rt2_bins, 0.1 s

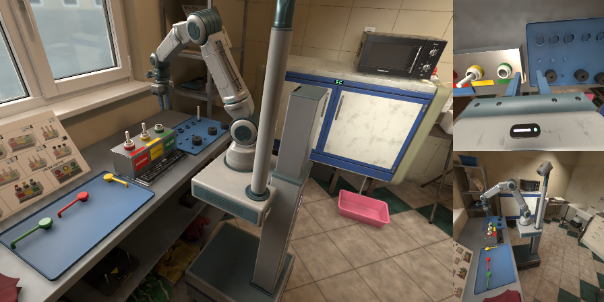R 540 -54 1029, -1 0 -100, 6 -100 0, 31. Base. Camera -289 777 1483, 41 -74 -52, -86 -51 5

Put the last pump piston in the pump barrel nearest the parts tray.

0 131 110 125 128 128 128 184 128 128 128
